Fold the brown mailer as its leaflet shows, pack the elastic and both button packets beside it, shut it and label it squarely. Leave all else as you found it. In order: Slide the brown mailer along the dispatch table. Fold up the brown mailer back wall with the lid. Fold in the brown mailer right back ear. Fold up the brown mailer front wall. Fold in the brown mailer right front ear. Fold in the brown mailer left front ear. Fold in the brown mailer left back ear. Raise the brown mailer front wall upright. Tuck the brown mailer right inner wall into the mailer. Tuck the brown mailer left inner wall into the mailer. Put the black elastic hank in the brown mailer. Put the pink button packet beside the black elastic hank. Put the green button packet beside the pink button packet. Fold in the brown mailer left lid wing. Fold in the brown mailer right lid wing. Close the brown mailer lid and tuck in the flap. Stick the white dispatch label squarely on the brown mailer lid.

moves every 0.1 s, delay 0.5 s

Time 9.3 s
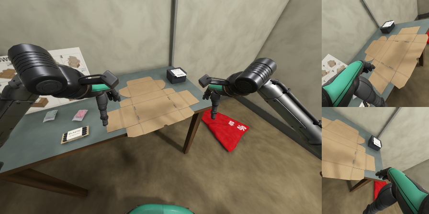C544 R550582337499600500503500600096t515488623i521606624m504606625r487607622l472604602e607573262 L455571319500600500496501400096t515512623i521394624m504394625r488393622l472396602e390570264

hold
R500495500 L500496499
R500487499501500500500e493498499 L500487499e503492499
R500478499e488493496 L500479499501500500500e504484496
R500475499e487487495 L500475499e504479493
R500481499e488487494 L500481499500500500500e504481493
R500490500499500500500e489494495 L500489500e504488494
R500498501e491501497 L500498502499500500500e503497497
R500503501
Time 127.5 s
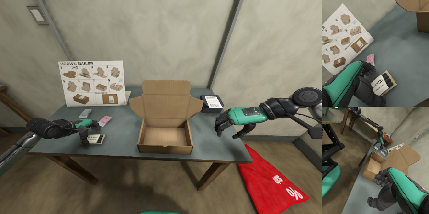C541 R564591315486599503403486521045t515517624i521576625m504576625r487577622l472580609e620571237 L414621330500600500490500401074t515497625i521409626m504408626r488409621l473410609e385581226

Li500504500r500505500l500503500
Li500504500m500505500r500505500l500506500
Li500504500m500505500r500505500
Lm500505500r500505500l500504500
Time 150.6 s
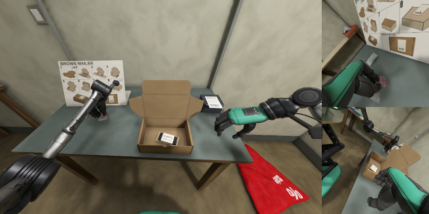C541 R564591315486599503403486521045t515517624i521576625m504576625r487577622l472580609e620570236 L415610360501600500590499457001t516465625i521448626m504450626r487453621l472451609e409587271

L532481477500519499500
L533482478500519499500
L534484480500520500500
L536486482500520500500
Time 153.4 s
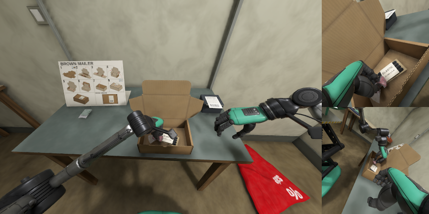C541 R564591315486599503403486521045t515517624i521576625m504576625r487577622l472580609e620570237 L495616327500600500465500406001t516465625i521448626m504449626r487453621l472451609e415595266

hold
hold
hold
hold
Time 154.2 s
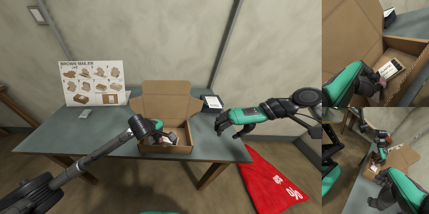C541 R564591315486599503403486521045t515517624i521576625m504576625r487577622l472580609e620571237 L495617327500600500465500406001t515465625i521448626m504449626r487453621l472451609e415595266

hold
hold
hold
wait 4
L500499500t501492498i500502499m500498499r499493502l498494502
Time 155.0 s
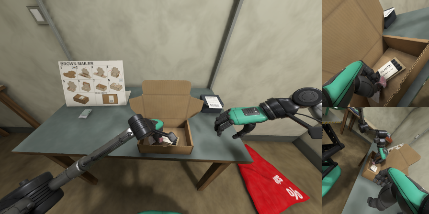C541 R564591315486599503403486521045t515517624i521576625m504576625r487577622l472580609e620571237 L495617327500600500465500406001t515465625i521448626m504449626r487453621l472451609e415595266

L500498500t500514502i500479503m499476502r498475504l495475503
L500496500t500535501i500464502m500460501r499460502l498460499
L500492500t500540500i499462500m500460499r499460498l501464495
L500485500i499475497r502475497l503479495
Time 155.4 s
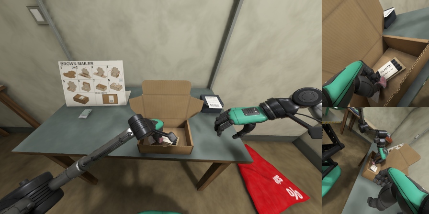C541 R564591315486599503403486521045t515517624i521576625m504576625r487577622l472580609e620571237 L495617327500600500465500406001t515465625i521448626m504449626r487453621l472451609e415595266

L500472500t500511498i500486497m500489498r502487497l502487495
L500460500m500496499l503494497
L500454500r501497499l502496498
L497456500500499501500
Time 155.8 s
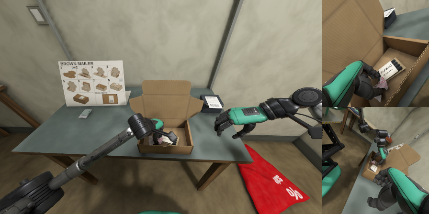C541 R564591315486599503403486521045t515517624i521576625m504576625r487577622l472580609e620570237 L495616327500600500465500406065t515494627i521415628m504412628r485414624l469414610e415595266

L483468498500494500500
L465484497500488499500
L452497498500484498500
L447503501500481498500
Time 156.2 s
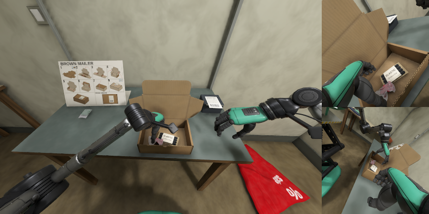C541 R564591315486599503403486521045t515517624i521576625m504576625r487577622l472580609e620570237 L494602327500600500465500406088t515505625i521402625m504401625r487401622l472402605e418592272

L446506505500480498500
L448507510501480498500e470495475
L449509514501481498500
L450510517501481498500
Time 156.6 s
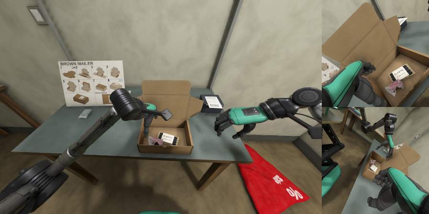C541 R564591315486599503403486521045t515517624i521576625m504576625r487577622l472580609e620570237 L483593327502600501479501402088t515505625i521402625m504401625r488401621l472401605e413590270

L451511521501480498500
L453512524501480498500
L454513527501481499500
L455513528502481499500
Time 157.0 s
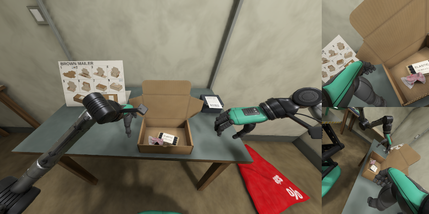C541 R564591315486599503403486521045t515517624i521576625m504576625r487577622l472580609e620571237 L461596330505600503507502400088t515505625i521402625m504401625r488401621l472401605e401589260

L456512530502481499500
L458512531502481498500
L459512533502482498500
L459512533503482498500
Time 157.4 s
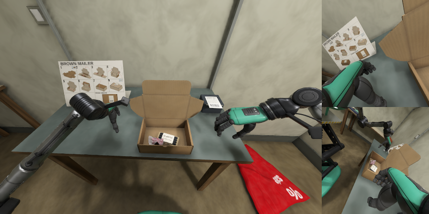C541 R564591315486599503403486521045t515517624i521576625m504576625r487577622l472580609e620570237 L442601340507600505534503406089t515505625i521402625m504401625r488401621l472401605e397588254

L459512533503482499500
L459511533503481499500e508496519
L459509532503481498500
L458507530503481498500
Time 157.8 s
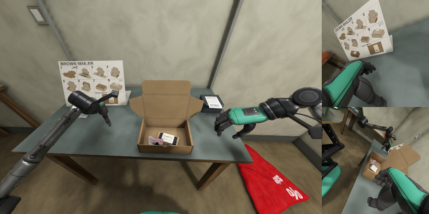C541 R564591315486599503403486521045t515517624i521576625m504576625r487577622l472580609e620570237 L424606353508599509558503418089t515505625i521402625m504401625r488401621l472401605e398588257

L457505528503481498500
L456503524503481498500
L458501518503483498500
L461498513503484498500
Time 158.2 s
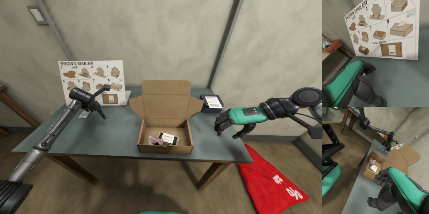C541 R564591315486599503403486521045t515517624i521576625m504576625r487577622l472580609e620570237 L406610366508599515577503437089t515505625i521402625m504401625r488401621l472401605e401587264

L464496508503486498500
L468494504503488498500
L481496501502492499500
L493498500
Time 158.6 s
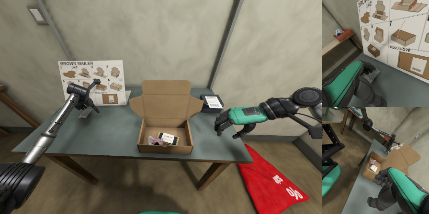C541 R564591315486599503403486521045t515517624i521576625m504576625r487577622l472580609e620570237 L387612376507598520591502459089t515505625i521402625m504401625r488401621l472401605e405583272

hold
hold
L501513501494498502500t500498500i500503500m500503500r500503500l500502501
L501526501488497503500t500496500i500505500m500505500r500506500l500503502
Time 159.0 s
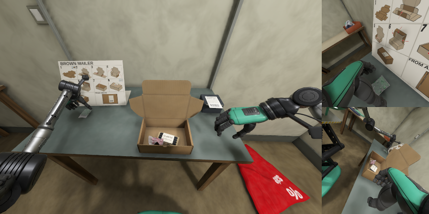C541 R564591315486599503403486521045t515517624i521576625m504576625r487577622l472580609e620570237 L375611378507597525597499475089t515505625i521402625m504401625r488401621l472401605e405579276

L502527501490498503500t500496500i500505500m500505500l500503502
L501519500t500496500i500505500m500505500r500506500l500504502
L500511499t500496500i500505500m500505500r500506500l500504502
L499506499500499500500i500505500m500505500r500506500l500503501
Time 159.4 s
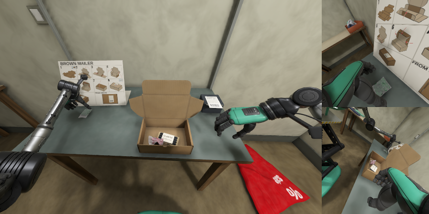C541 R564591315486599503403486521045t515517624i521576625m504576625r487577622l472580609e620570237 L374612378505597522597500477087t515505625i521402625m504402625r488402621l472401605e406579278

Lt500497500i500505500m500505500r500505500l500504501
L501500500500500500500t500497500i500505500m500505500r500505500l500506501
Lt500497500i500505500m500505500r500505500l500508501
Lt500497500i500505500m500505500r500505500l500507500
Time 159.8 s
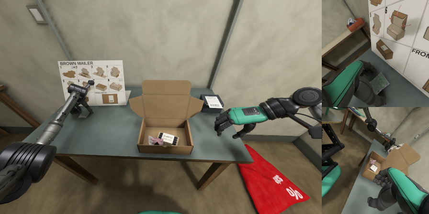C541 R564591315486599503403486521045t515517624i521576625m504576625r487577622l472580609e620570237 L374622378503599513598500478075t515499625i521410625m504409625r488410621l472406608e410577281

Lt500497500i500505500m500505500r500505500l500505500
Lt500497500i500505500m500505500r500505500l500505500
Lt500497500i500505500m500505500r500505500l500506500
Lt500496500i500505500m500505500r500505500l500505500
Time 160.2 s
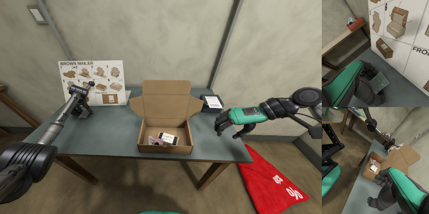C541 R564591315486599503403486521045t515517624i521576625m504576625r487577622l472580609e620570237 L375622378503599513598500479065t515495625i521416625m504415625r488416621l472414609e410577282

Lt500496500i500505500m500505500r500505500l500505500
Lt500496500i500505500m500505500r500505500l500506500
Lt500495500i500505500m500505500r500505500
Lt500495500i500505500m500505500r500505500l500505500
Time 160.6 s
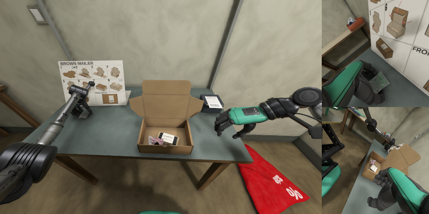C541 R564591315486599503403486521045t515517624i521576625m504576625r487577622l472580609e620570237 L375622378503599513598500479055t515492625i521422625m504421625r488423621l472422609e410577282

Lt500494500i500506500m500505500r500504500l500505500
Lt500494500i500506500m500505500r500504500l500505500
Lt500493500i500506500m500505500r500504500l501505500
Lt500493500i500506500m500506500r500504500l501505500
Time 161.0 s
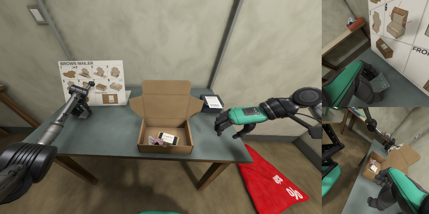C541 R564591315486599503403486521045t515517624i521576625m504576625r487577622l472580609e620570237 L374622378503599513598500479044t515487625i521428626m504428625r488429621l472429609e410577282

Lt500493500i500507500m500506500r500505500l500505500
Lt500492499i500507499m500506499r500505500l500505500
Lt500492499i500508499m500506499r500505500l500505500
Lt500492499i500507499m500506499r500505500l500505500
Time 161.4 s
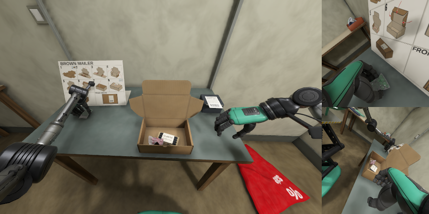C541 R564591315486599503403486521045t515517624i521576625m504576625r487577622l472580609e620570237 L374622378503599513598500479032t515481625i521434626m504434626r488434621l472435609e410577282

Li500506500m500505500r500505500l500505500
Lt500493500i500506500m500505500r500505500l500505500
Lt500493500i500507499m500505500r500505500l500505500
Lt500493500i500508498m500506500r500505500l500505500
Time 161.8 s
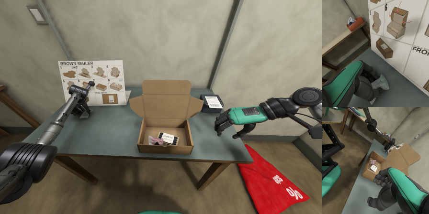C541 R564591315486599503403486521045t515517624i521576625m504576625r487577622l472580609e620570237 L375622378503599513598500479019t515475625i521442626m504440625r488440622l472441609e410577282

Lt500491499m500506499r500506500
L500499500t500495499m500507499r500506500
L500494500t500490498i499504499m500503499
L499487500t501484496i498507497m501504498r500503499
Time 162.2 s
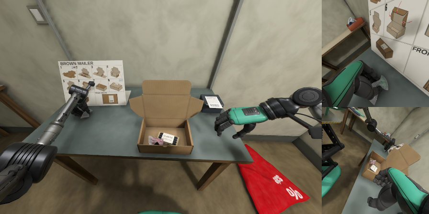C541 R564591315486599503403486521045t515517624i521576625m504576625r487577622l472580609e620570237 L374622378503599513598500479009t515471625i522447626m504445626r488445622l472447609e410577282

L499475500t501480494i498509496m501504497
L500468500
L500476500
hold
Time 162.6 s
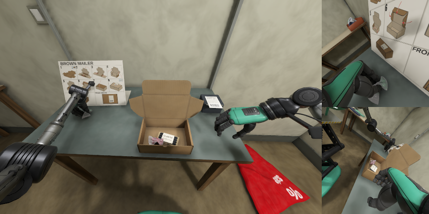C541 R564591315486599503403486521045t515517624i521576625m504576625r487577622l472580609e620570237 L375621378503599513598500479003t515469626i522450625m503450626r488452622l472451609e410577282

L500499500m500505498
hold
hold
hold
